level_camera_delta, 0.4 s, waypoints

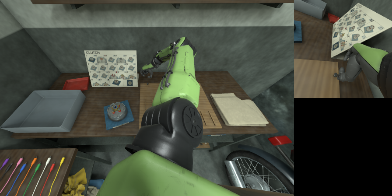R -7 556 657, -5 99 -11, -91 0 41, 15, tips 18 26 106, 17 68 108, 7 44 74, -10 40 66. Base. Head -66 52. Camera 652, 0 79 61, 100 0 0

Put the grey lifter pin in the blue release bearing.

R516519499499509494501t500500500i500500500m500500500r500500500 B500500500
